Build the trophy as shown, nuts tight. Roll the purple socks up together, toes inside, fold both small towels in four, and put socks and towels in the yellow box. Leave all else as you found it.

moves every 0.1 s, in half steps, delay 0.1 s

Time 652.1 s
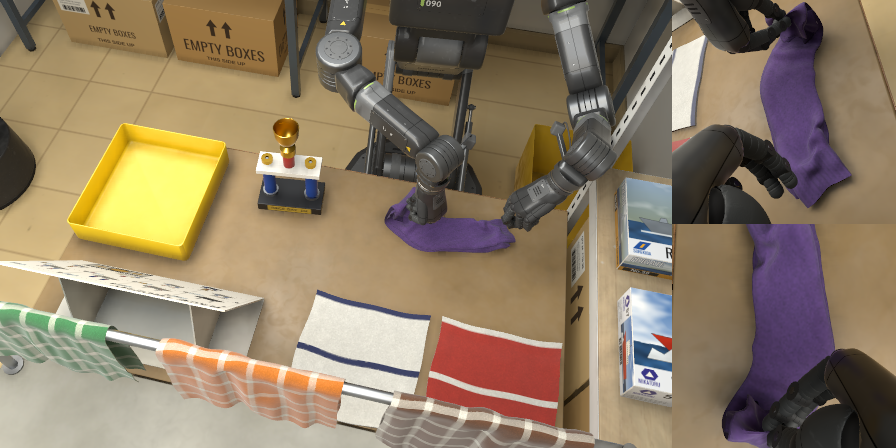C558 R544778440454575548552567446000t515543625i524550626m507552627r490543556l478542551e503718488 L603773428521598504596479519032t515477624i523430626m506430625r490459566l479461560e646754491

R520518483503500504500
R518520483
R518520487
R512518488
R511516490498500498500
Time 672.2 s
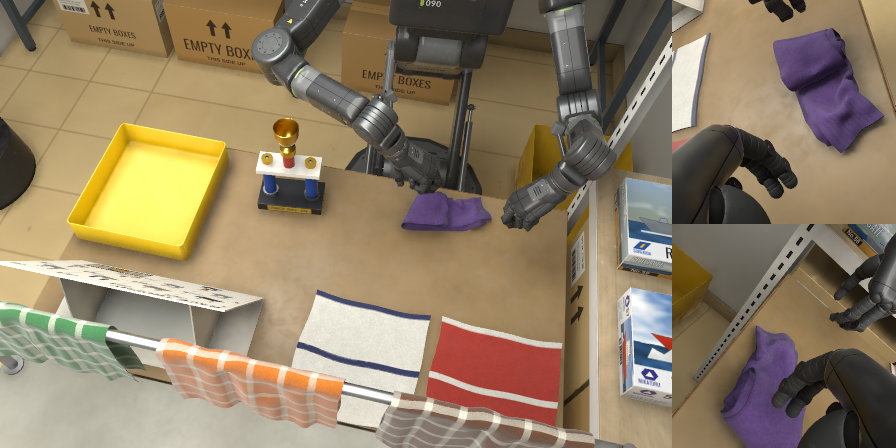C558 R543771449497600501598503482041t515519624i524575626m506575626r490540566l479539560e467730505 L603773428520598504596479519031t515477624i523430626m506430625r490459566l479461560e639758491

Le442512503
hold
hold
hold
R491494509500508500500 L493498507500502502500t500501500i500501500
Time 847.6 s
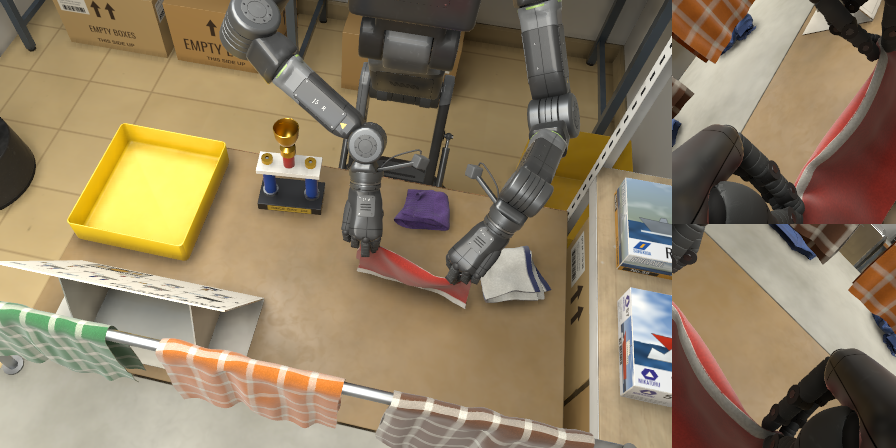C558 R517762404500600495496495400000t515536625i524550626m506551626r490543556l478542551e459683474 L560762389498600497577504564000t514461625i521455623m506448626r490457556l478458551e615738469

R498484500492500502500 L500484500492500502500
L500490500
R499496502 L499496502498502500500
R500502508496500501500 L500502508496502501500
R501508514490500502500 L501508514490500502500
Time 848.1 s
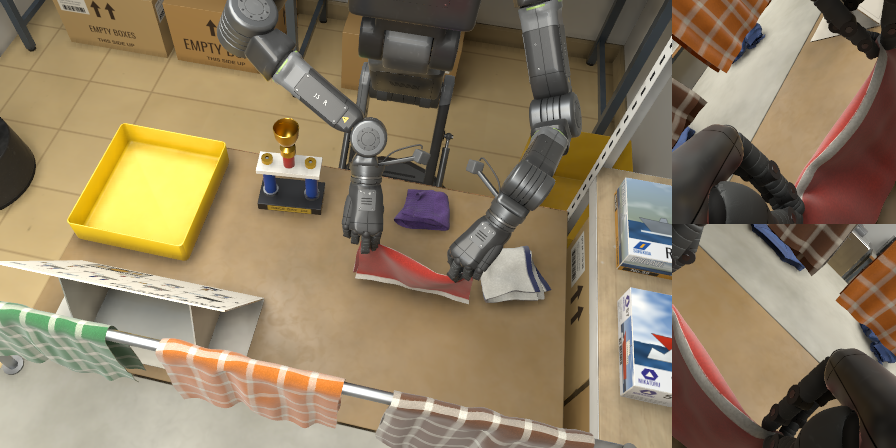C558 R517760403498600491496491401000t515536625i524550626m506551626r490543556l478542551e458682475 L560760388497600491577508563000t514461625i521455623m506448626r490457556l478458551e617738470

R503512522488500503500 L503512522488500503500
R505514528488500501500 L503512528488500503500
R507516535490500500500 L507514535490500502500
R508516541492500502500e495514503 L508516541492500502500
R508516543492500502500e500508500 L508516543492500502500
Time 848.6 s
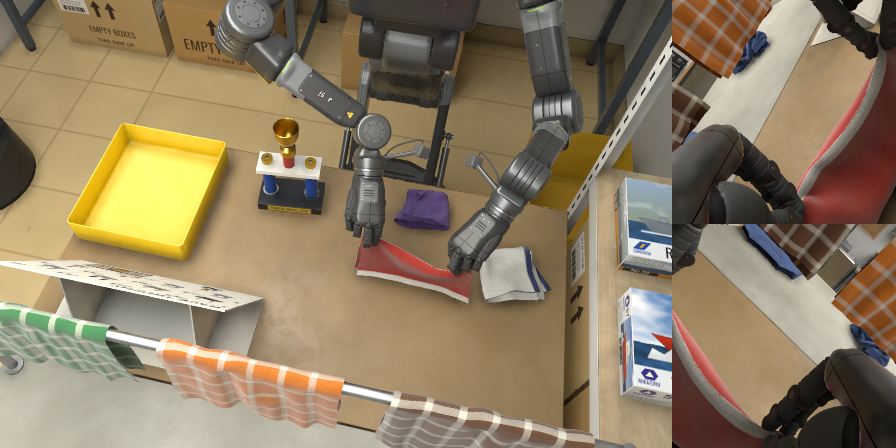C558 R518764409497598482496482402000t515537625i524550626m506551626r490543556l478542551e457686476 L561764394495598483577515562000t514461625i521455623m506448626r490457556l478458551e621744477

R509518545492500502500e500510500 L508516543492500502500
R508522543494500501500e499524502 L508522541
R507520539496500501500e500522502 L507522539496500499500
R505526536496500501500 L505526536496500501500
R507532535 L505530536496500501500
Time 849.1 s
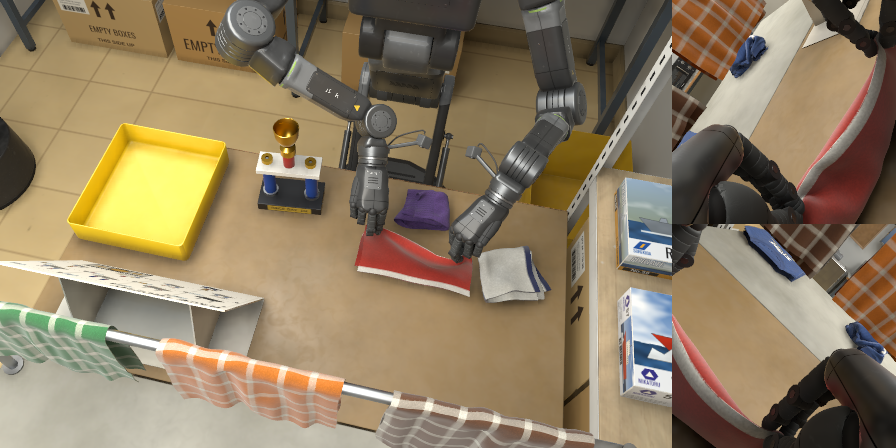C558 R520769419495597477496477403000t515537625i524550626m506551626r490543556l478542551e456690476 L563769404494597478577519561000t514461625i521455623m506448626r490457556l478458551e627749488

R506530534496500501500 L507528535
R506530534496500501500 L507530535498500500500
R506532534 L506532534498500500500
R506534532 L505534530
R503534528e509524502 L505532528
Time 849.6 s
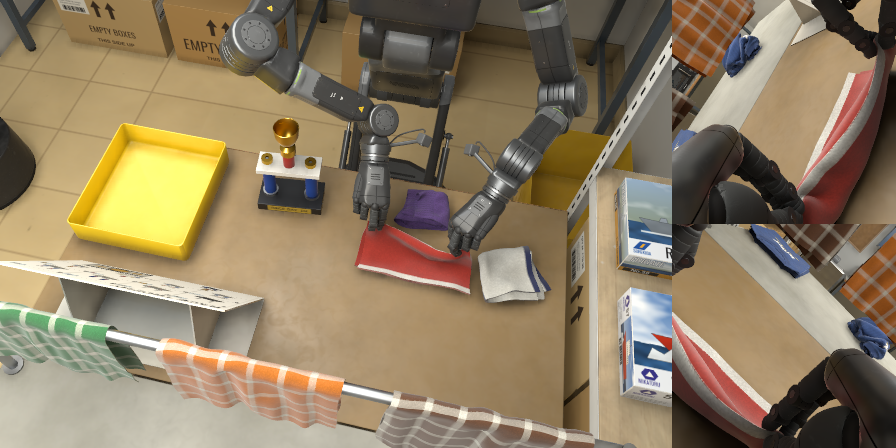C558 R522777427495597474496474403000t515537625i524550626m506551626r490543556l478542551e457697477 L565777412493597476576521561000t514461625i521455623m506448626r490457556l478458551e631752498

R503534528 L505534528
R504534526e502538510 L505534528
R506536525e498550517 L504536526e500510533
R503532520e497544515 L503530520
R500524516 L500524516
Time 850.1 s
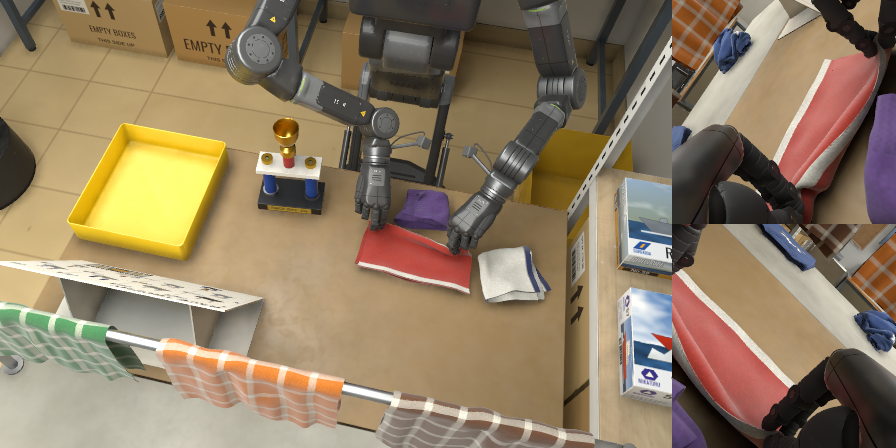C558 R523786433495597475496475403000t515537625i524550626m506551626r490543556l478542551e458706479 L567786418493597476576521561000t514461625i521455623m506448626r490457556l478458551e632754506

R498516511 L500516510
R500510508 L500510508
hold
R499502502
hold
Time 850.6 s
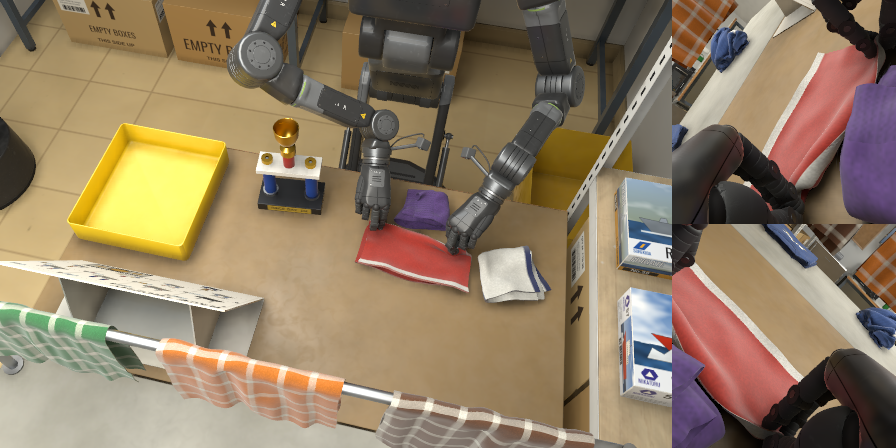C558 R524789434495597474496474403000t515537625i524550626m506551626r490543556l478542551e458710480 L567789420493597475577521561000t514461625i521455624m506448626r490457556l478458551e632755509

hold
R499498504t503532485i495485493m499487492r500500501 L501500504t504468485i498509496m499515492r500500501l500500501
R499498506t501517493i499499499m500498496r500499502l500500502 L503498503t502485493i501496501m500504496r500501502l501501503
R499496506t500499498i499510500m500510499r500499505l501497505 L503498505t501504499i502486501m501492499r500501505l501502507
R499496506t499492500i499511500m500513500r500498505l501497506 L503496505t501511500i503486501m501488500r500502505l500502504
R499494506t499490500i499513499m500512501l501498506 L503494505t500513500i503483501m500488500
R499494506r500500502 L503494503t500509500i503486500m500491500r500500502l500500502
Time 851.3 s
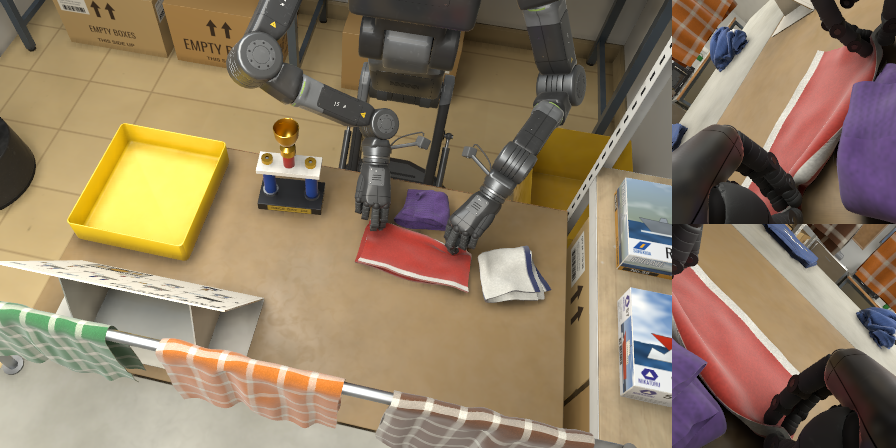C558 R524789435495597475496474403008t516536624i524558626m506559625r490542561l479539556e458710480 L568789420493597476577521561006t515464624i522444624m506441625r490458561l479460556e633754510

R498494507t500497500i499504500m500502500r500500502 L503494503t500502500i502493500r500500502
R498496507m500499500r500500502 L503494503i500499500m500501500r500500502
Ri500499500r500500502 Li499502501r500500502l500500502
R499496504t500501500i500499500r500500502 L499494502r500500502
R499484502 L499486502i500501500l501500501
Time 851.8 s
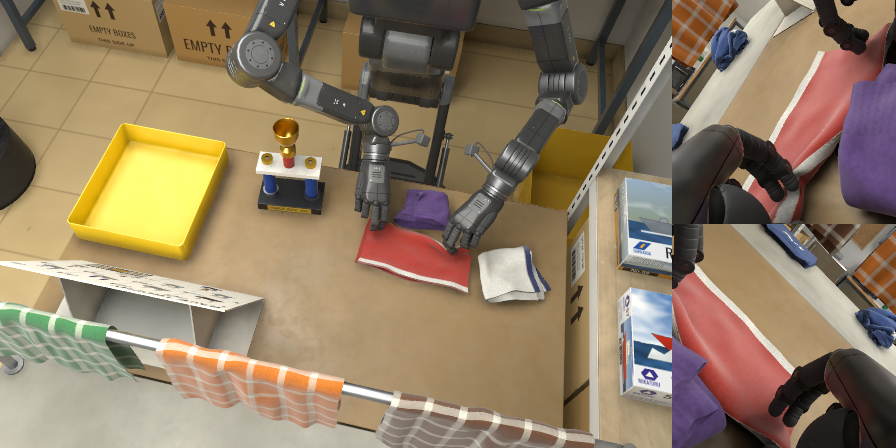C558 R524788437495597474496474403022t515528624i524565625m506565625r490541564l479539559e458710480 L569788421493597475577521561022t515471624i524434625m506434625r490459564l478461558e634754510

R500470502r500499501 L499472502i500501500r500501501
R500454500500498500500r500499501e494466491 L500454502r500501501
R501446498500494500500 L504446501500498500500
R506450490504486499500 L518444500502492501500
R513466485508478500500 L531450501504486501500
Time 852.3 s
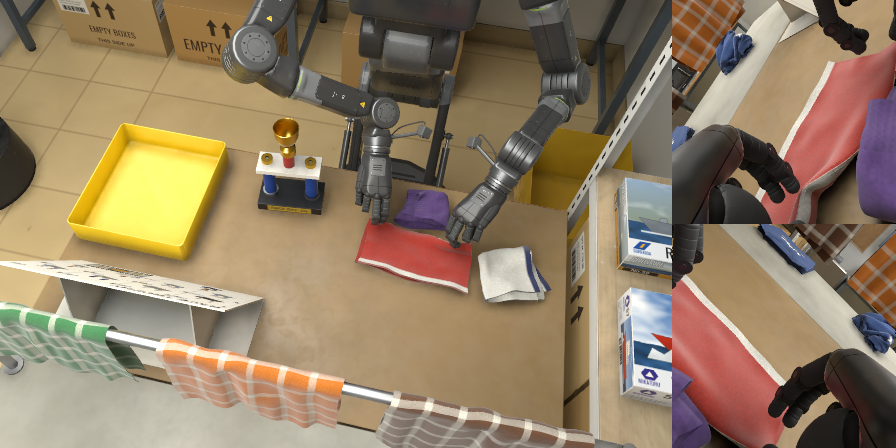C558 R524781436495597474498474403021t515529624i524565625m506565625r490540566l479539559e456704479 L569781421493597475576521561021t515471624i524435625m506435625r490460566l479460559e635753509

R517478477511472502500 L545458499507482502500
R519486477511466502500 L555464499509478504500
R521488474510464500500e500456492 L559466498509478504500
R521490474512464499500e504456491 L560466500509478504500
R521488474512464499500e510454489 L560466500509476504500
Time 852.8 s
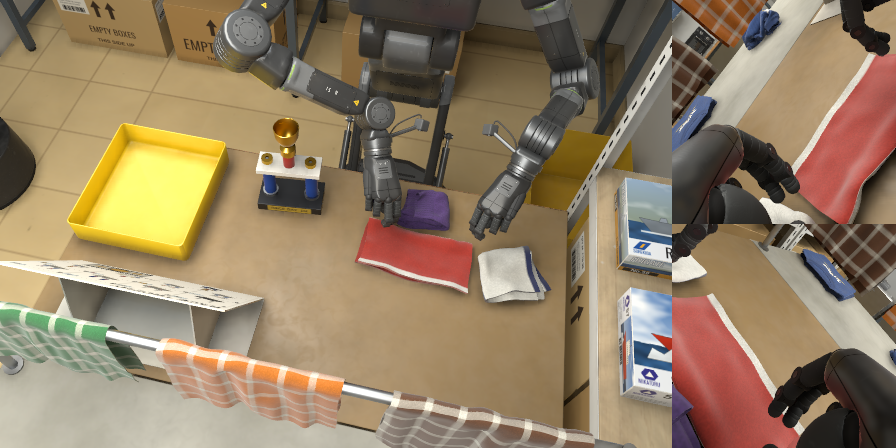C558 R528776431500598482522482404021t515529624i524565625m506565625r490540566l479539559e454695478 L581771421494598480565519574021t515471624i524435625m506435625r490460566l479460559e640750509

R519490475512466499500 L557466498509476504500
R517488477510468500500 L553468499507478502500
R516490480508472500500e515474492 L545472499507482502500
R511492487506478501500e509486496 L533480500507486502500
R506494492504486499500e507498496 L521484501504492501500
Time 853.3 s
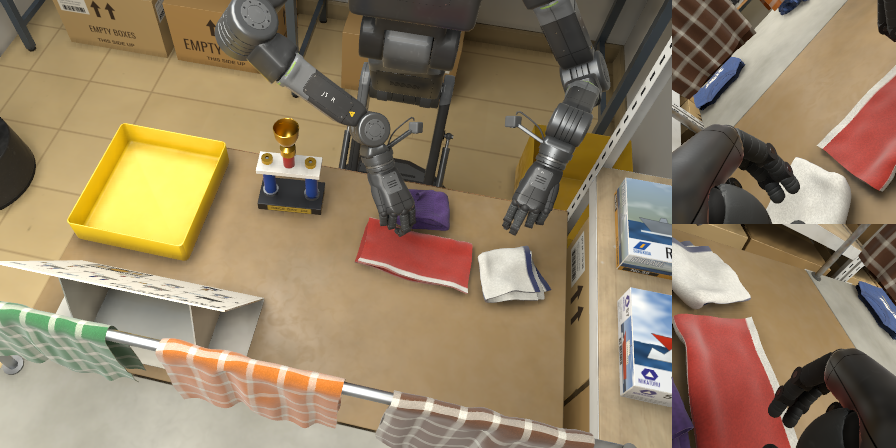C558 R534774425503600492548492413021t515529624i524565625m506565625r490540566l479539559e458685475 L595764420494599486549515586021t515471624i524435625m506435625r490460566l479460559e645747511

L509492502502496500500e498502500
R498498500
hold
R499500502
hold
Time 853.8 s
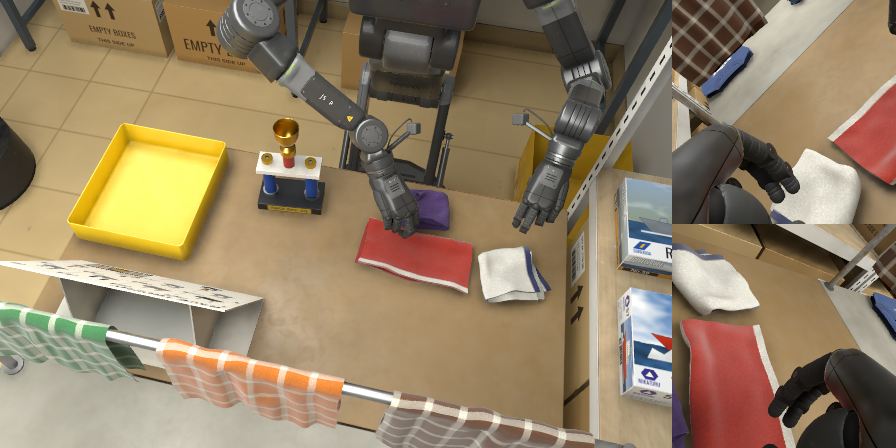C558 R534773424504600494554493416021t515529624i524565625m506565625r490540566l479539559e458684475 L598762420494599488546514588021t515471624i524435625m506435625r490460566l479460559e645747510

R497492503500502500500 L494498501500502500500t500506500i500494500m500494500
R488484503500506500500 L488500501500508498500t500511500i500489500m500489500
R479472505500512500500 L479504499500516498500t500516500i500484500m500484500
R471462507502518500500 L470506497501522498500t500515500i500485500m500485500
R463450507502526501500 L462510495501528498500
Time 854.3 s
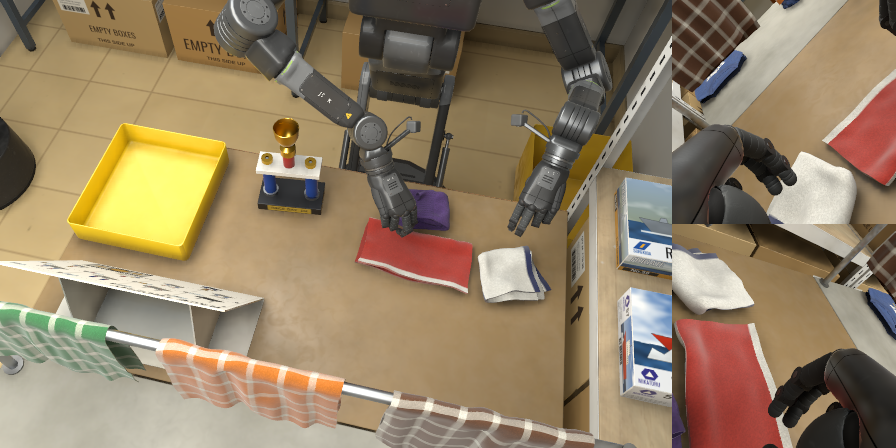C558 R533771424504600494550493414021t515529624i524565625m506565625r490540566l479539559e457683475 L596763420494599488550513585042t515481625i524424626m506424625r490460566l479460559e645747509

R456440506502530501500 L457512494503532497500
R450434508502532501500e473452517 L455514492503536497500t500502500
R445436509504534501500e474452519 L453512493501538498500
R443442510504534501500e472454521 L451512493501536498500
R439448511504534501500e471462524 L451514493503536497500
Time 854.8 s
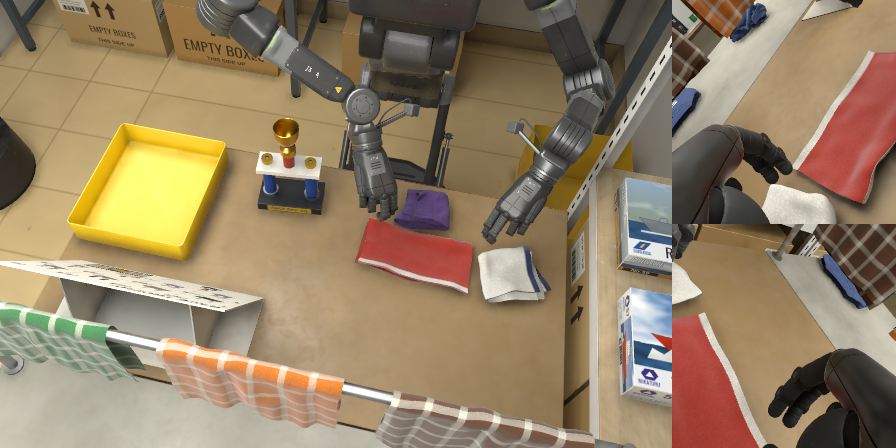C558 R522757426502600496527495404021t515529624i524565625m506565625r490540566l479539559e449673480 L585766418494600492573510568062t515492625i524415625m506415625r490460566l479460559e644745500

R437454513502532501500e467468526 L453514493503536495500
R435458514502534501500e469472526 L451514493503536495500
R435460514502532500500e470474528 L451512493501536498500
R437464511504532499500e472476527 L451512493501536498500
R441470510504528501500e477480524 L453514495501536498500
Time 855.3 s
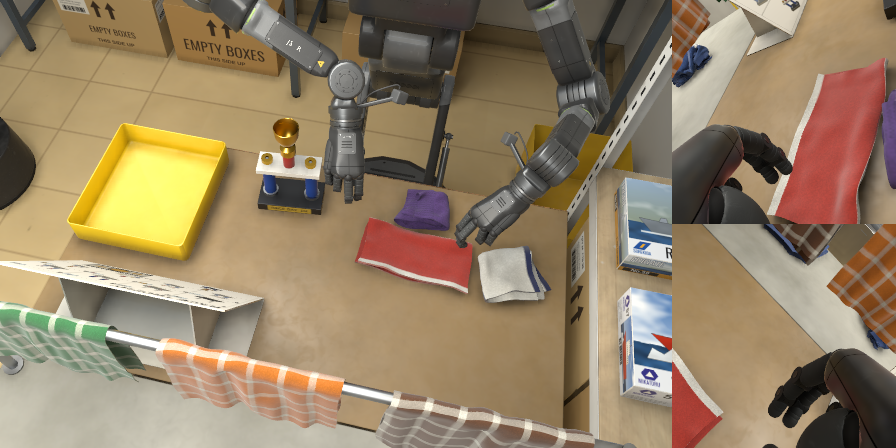C558 R507746428501600498498498400021t515529624i524565625m506565625r490540566l479539559e441665486 L574770416496600497590505543062t515492625i524415625m506415625r490460566l479460559e637743489

R453472509502524501500 L452516497501536498500
R465478508502518501500 L451518500501536498500
R477484506500512500500 L449522502501536498500
R487492505500506500500 L449522502500536498500
R495496503 L448524504500536500500
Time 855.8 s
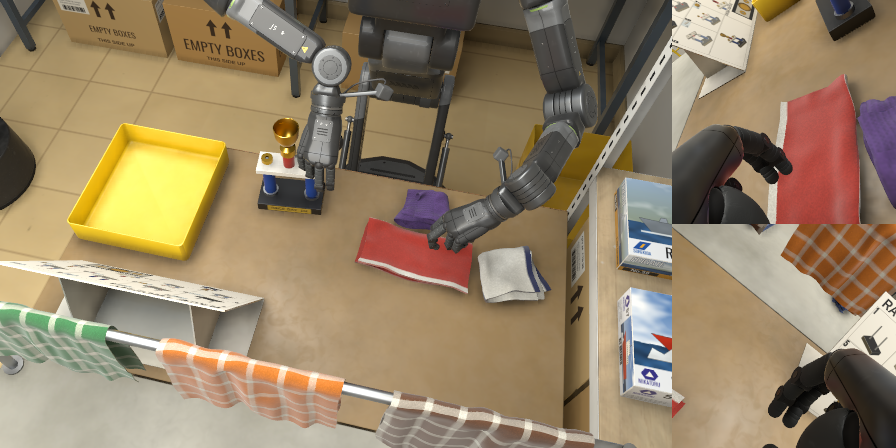C558 R496740430500600500479500402021t515529624i524565625m506565625r490540566l479539559e436662491 L562775415497600499599503512062t515492625i524415625m506415625r490460566l479460559e627742479

L448522506500536500500
L452522507500532500500
L460518506500528498500
L466516504500524498500
L472512505500520500500
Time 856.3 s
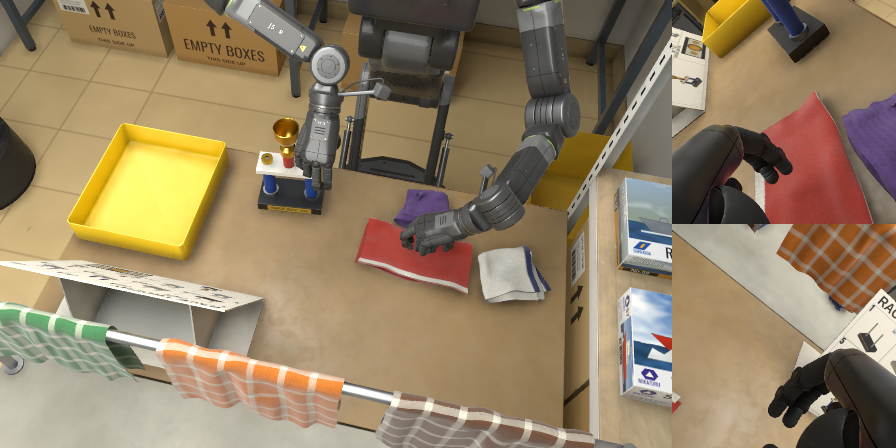C558 R495740430500600500478500402021t515529624i524565625m506565625r490540566l479539559e436662492 L550781416498600500599502484062t515492625i524415625m506415625r490460566l479460559e615741472

L476508504500516500500
L486510503500510500500
L492516502
L499522502
L500520502
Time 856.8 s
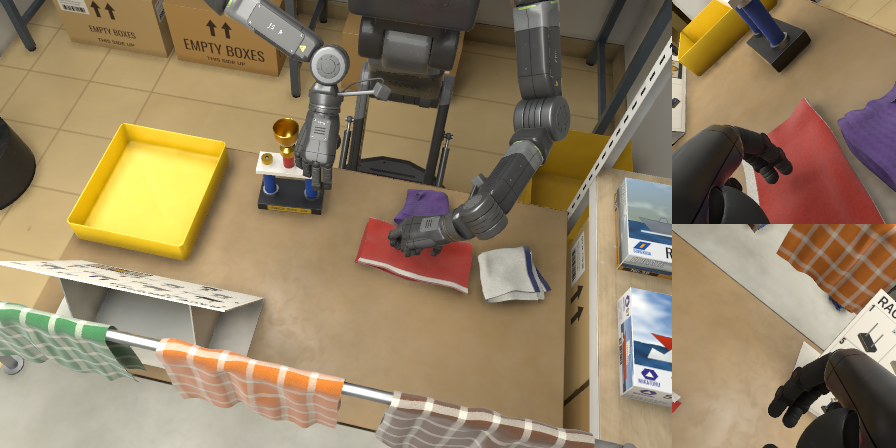C558 R495740430500600500479500402021t515529624i524565625m506565625r490540566l479539559e436662492 L544785416498600501596502472062t515492625i524415625m506415625r490460566l479460559e609739469

L500516502
L500514502
L500510502
L500506502
L500504502
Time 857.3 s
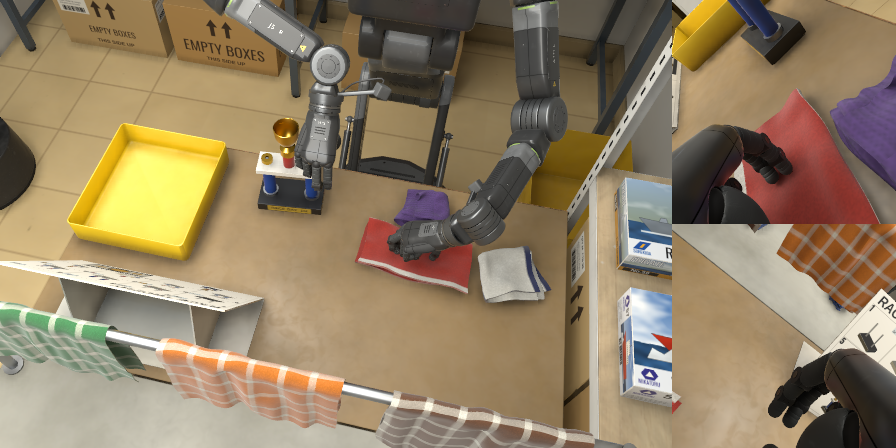C558 R495740430500600500479500402021t515529624i524565625m506565625r490540566l479539559e436662492 L544790416498600501596502472062t515492625i524415625m506415625r490460566l479460559e608740470

hold
hold
hold
Lt500495500i500505500m500505501
L500500502500500498500m500505500
Lm500505500
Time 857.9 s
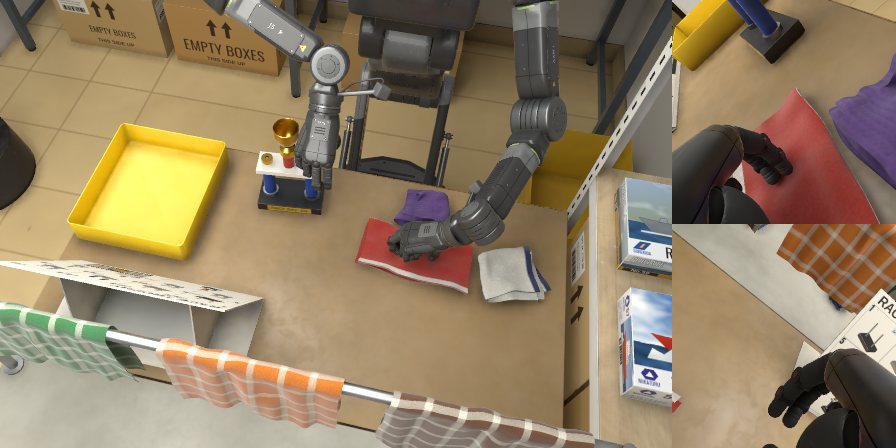C558 R495740430500600500479500402021t515529624i524565625m506565625r490540566l479539559e436662492 L544790416498600501596502472059t515491625i524417625m506417625r490460566l479460559e608740470

Lt500496500i500505500m500505500
Lt500496500i500505500m500505500
Li500505500m500505500
Lt500496500i500505500m500505500
Lt500496500i500505500m500505500
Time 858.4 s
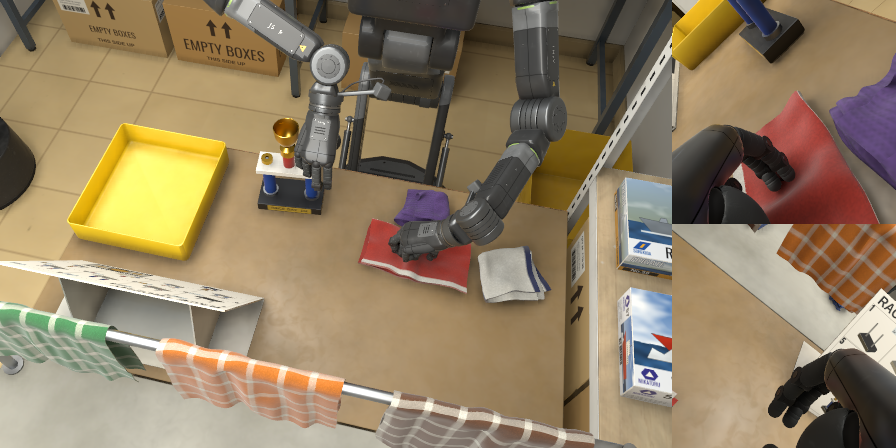C558 R495740430500600500479500402021t515529624i524565625m506565625r490540566l479539559e436662492 L544790416499600501596501472049t515487625i524423626m506423625r490460566l479460559e608740470

Lt500495500i500505500m500505500
Lt500495500i500506500m500505500
Lt500495500i500506500m500505500
Lt501495500i500506500m500505500
Lt501494500i500506500m500505500
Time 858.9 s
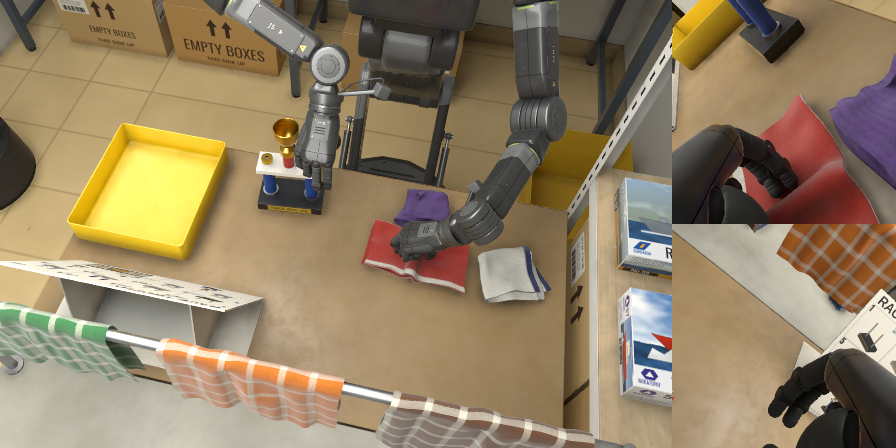C558 R495740430500600500479500402021t515529624i524565625m506565625r490540566l479539559e436662492 L544790416499600501596501472036t514482625i524431626m506431625r490460566l479460559e608740470

Lt500494500i500506500m500505500
Lt500494500i500506500m500505500
Lt500493500i500507500m500505500
Lt500492500i500507500m500505500
Lt500492499i500507499m500506499
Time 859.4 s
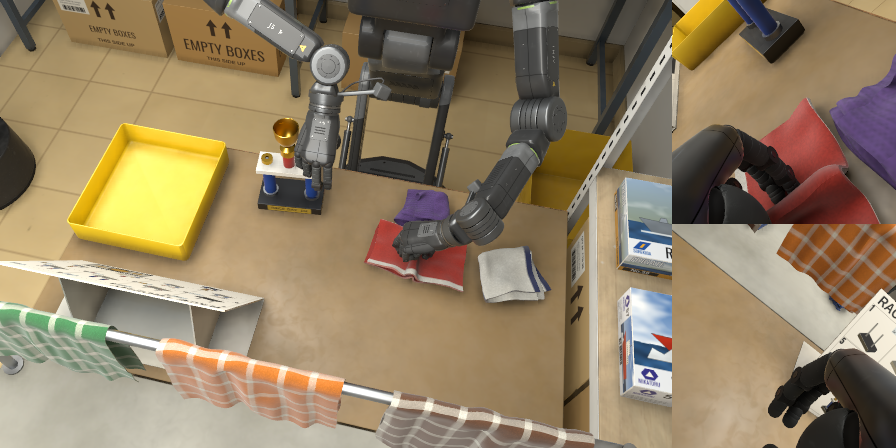C558 R495739430500600500479500402021t515529624i524565625m506565625r490540566l479539559e436662492 L544790416499600500596501472022t515476625i524439626m506438626r490460566l479460559e608740470

Lt500492499i500508499m500506500
Lt500492499i500507499m500505500
Li500506499m500505500
Lt500497499i499507499m500506499
Li499501499m500506499
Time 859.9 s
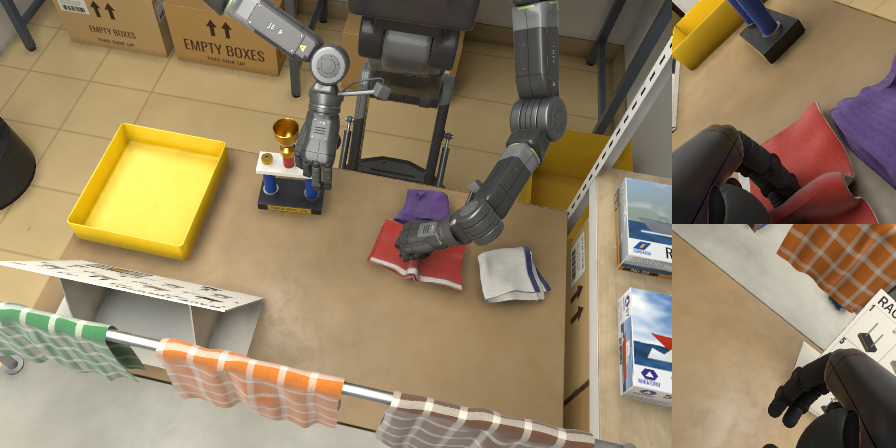C558 R495739430500600500479500402021t515529624i524565625m506565625r490540566l479539559e436662492 L544790416499600500596501472011t515472625i525447626m506444626r490460566l479460559e608740470

Li499500499m500506499
Li499499499m500506499
Li500498500m500506500
Lt502488498i500505498m499504498
Lt503475493i498511496m498509495r500500497l500500498
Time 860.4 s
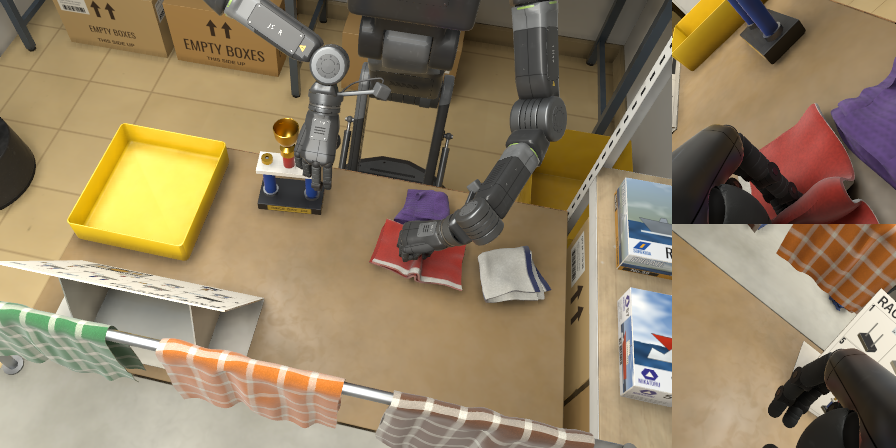C558 R495740430500600500479500402021t515529624i524565625m506565625r490540566l479539559e436662492 L544790416499600500596501472009t514474625i523450625m507450626r490460566l479460559e608740470

Lt504464487i495516493m498514491
Lt505462484i494516492m498515490r500500497l500500497
Lr500500497
Lt505463485m498515491r500500497l501499498
Lr500500497l501499498
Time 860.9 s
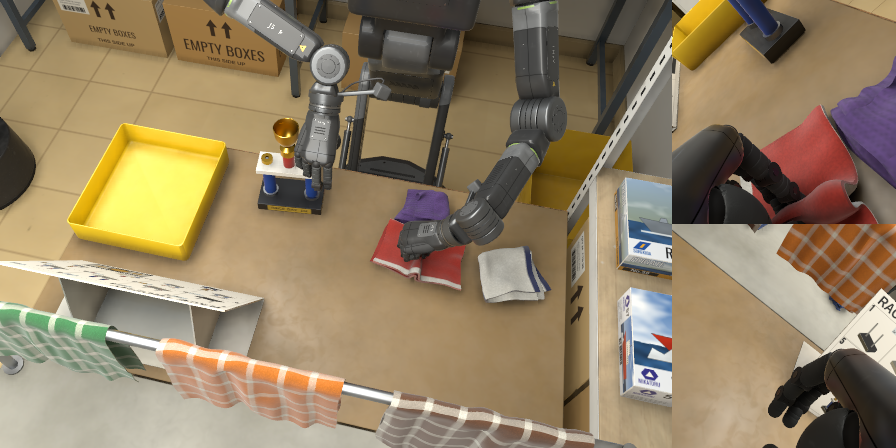C558 R495740430500600500479500402021t515529624i524565625m506565625r490540566l479539559e436662492 L544790416499600500596501472004t515471625i524452625m507450625r490460562l479460556e608740470

L503500503t504463485m497516491r500500497l500499498
L503496503l500500498
L503488503r500499497l500500498
L503480503t504463484m497517490l500499498
L502470501l500499498
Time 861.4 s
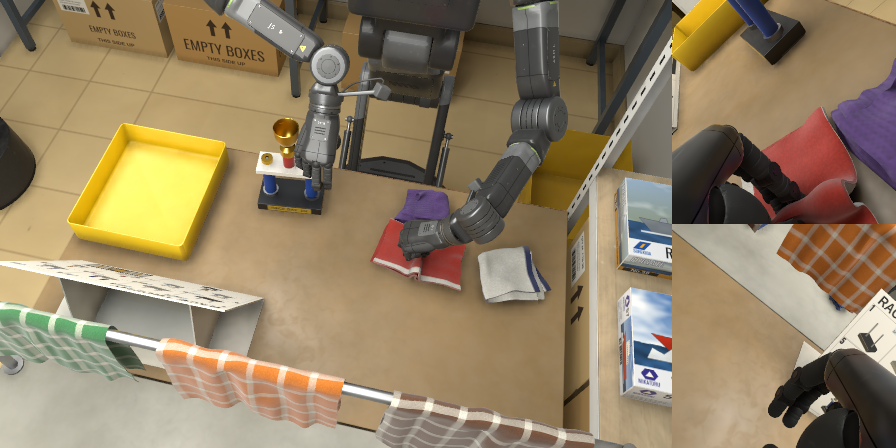C558 R495740430500600500479500402021t515529624i524565625m506565625r490540566l479539559e436662492 L544788416499600501596501472004t515470625i525452625m507450626r490459558l479459553e609740470

L500460502r499499499
L500452500
L499448496500498502500r500498499
L500442490501494504500
L501436485501490504500
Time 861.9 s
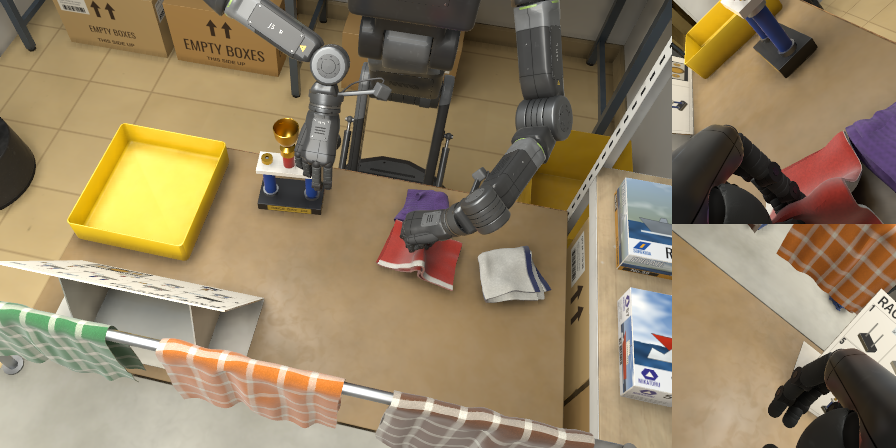C558 R495739430500600500479500402021t515529624i524565625m506565625r490540566l479539559e436662492 L544778415498600501596502473004t515470625i525452625m507450626r490458556l478458551e610738468

L502434483501486504500
L500438482499484504500
L499450480498480507500
L499468480498476507500t505463484
L501484479496472507500
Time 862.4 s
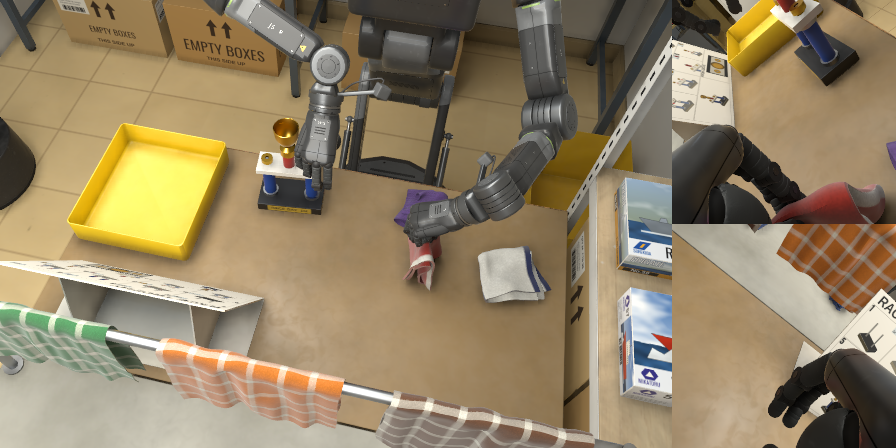C558 R495740430500600500479500402021t515529624i524565625m506565625r490540566l479539559e436662492 L544764410494600500599506486004t514470625i525452625m507450626r490457556l478458551e612735466

L501492477494468510500
L501494477494466510500
L499496478494466510500
L499496478492466508500
L499498478492466508500
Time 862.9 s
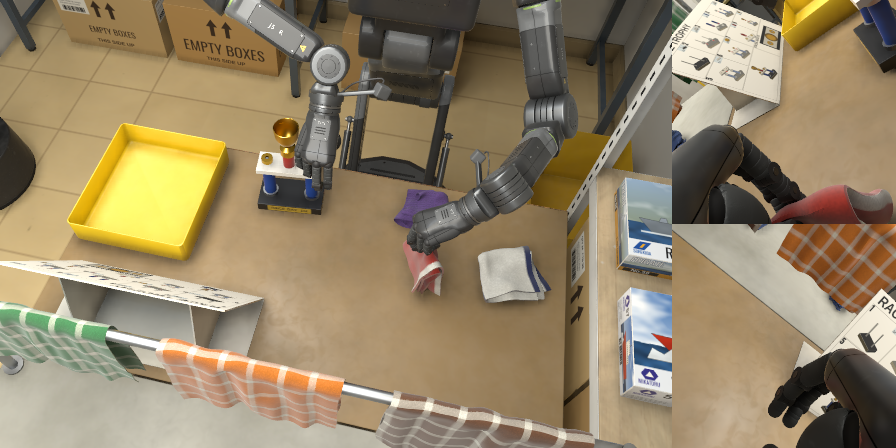C558 R495739430500600500479500402021t515529624i524565625m506565625r490540566l479539559e436662492 L544763404488599493598513514004t513470625i524452625m507450626r490457556l478458551e614738469

L499496478492466510500
L497498480494466510500
L499498478494466510500
L499496478494466510500
L499496478492466508500
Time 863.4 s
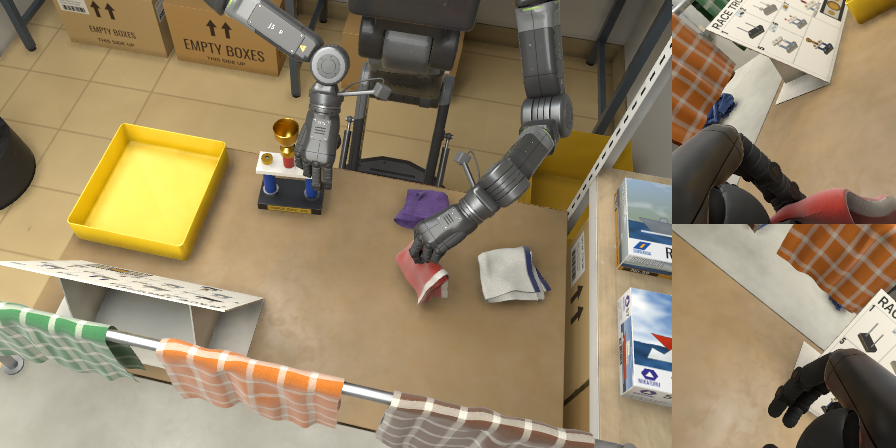C558 R495739430500600500479500402021t515529624i524565625m506565625r490540566l479539559e436662492 L543762397483597483589522541004t512470624i524452625m507449626r490457556l478458551e614743474

L497496478492466508500
L497498478492466508500
L497496478494466510500
L499496478494464510500
L499496478494464508500
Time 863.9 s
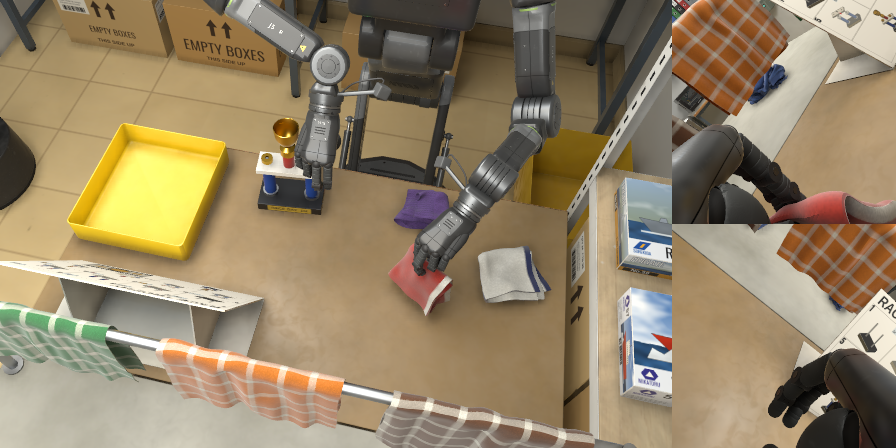C558 R495740430500600500479500402021t515529624i524565625m506565625r490540566l479539559e436662492 L543762391482595473571531563003t511470624i524453625m507449626r490457556l478458551e611748479

L499498480492466508500t508463485
L497498480492466508500e471514515
L497496478494466508500e477508508
L497496478494466508500m497519489e480504503
L499496480494468508500e480502503
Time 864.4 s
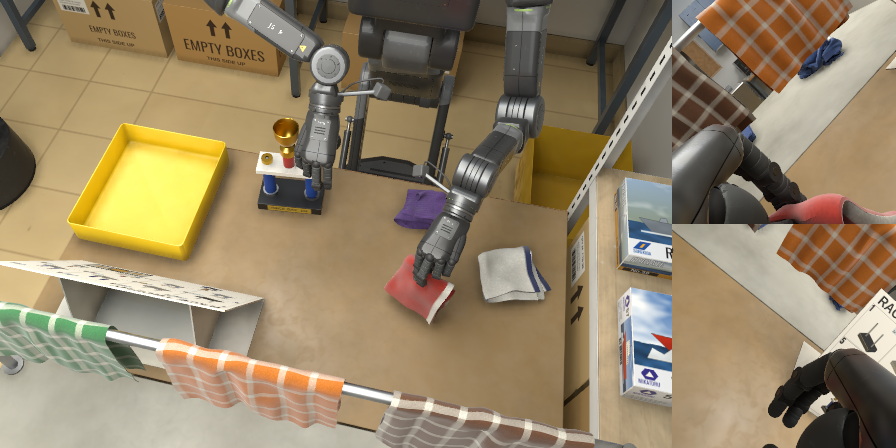C558 R495740430500600500479500402021t515529624i524565625m506565625r490540566l479539559e436662492 L542762385485592463547539579003t510469624i524453625m507448627r490457556l478458551e603751483

L498498484494472508500e484500500
L498498484495476505500m498520488e483500498
L499496486495480505500e483500498
L498496490497484505500e483500498
L498496492497486505500e489498497
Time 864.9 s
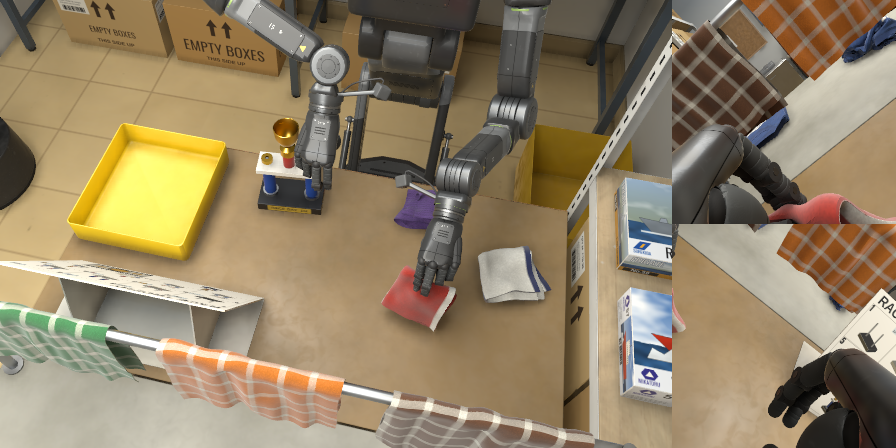C558 R495740430500600500479500402021t515529624i524565625m506565625r490540566l479539559e436662492 L542762380489589456527545585002t509468624i524453625m506448627r490457556l478458551e599752483

L501498494497488503500e495496495
L501496496496492501500
L502498500498496500500e503496495
L500498502500498500500e505498495
L502498501
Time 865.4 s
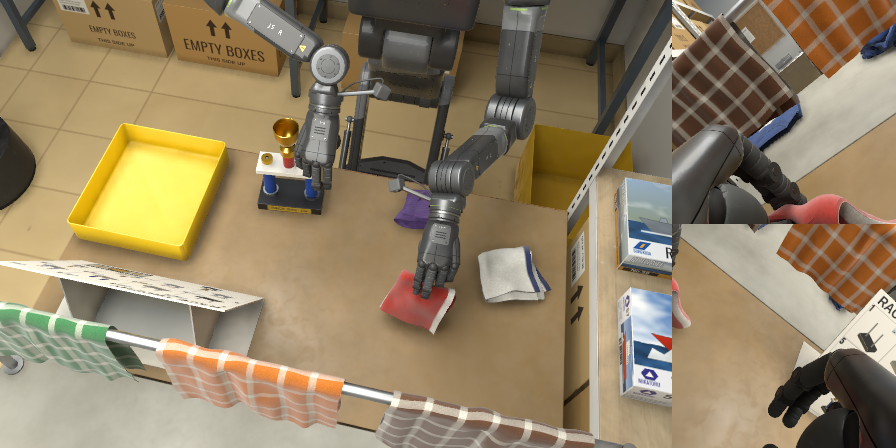C558 R495740430500600500479500402021t515529624i524565625m506565625r490540566l479539559e436662492 L541761379490588454519547586002t509468624i524453625m506448627r490457556l478458551e598751482

hold
hold
hold
hold
L502498501
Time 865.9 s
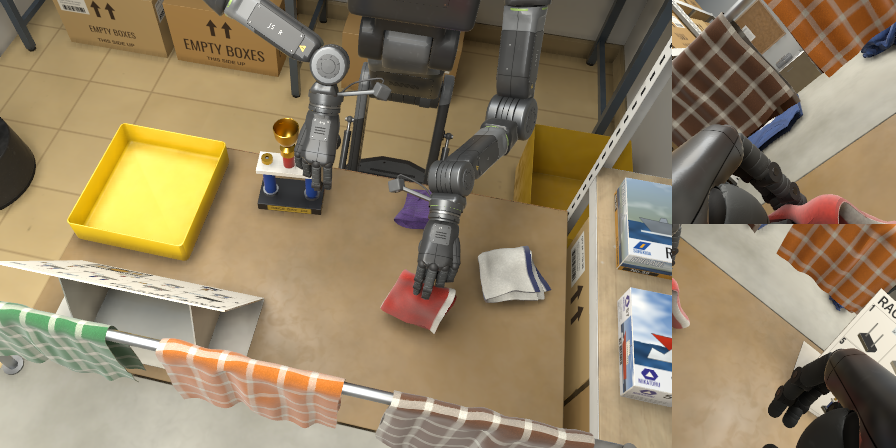C558 R495740430500600500479500402021t515529624i524565625m506565625r490540566l479539559e436662492 L541761378490588454519547586002t509468624i524453625m506448627r490457556l478458551e598751482

hold
hold
hold
hold
hold
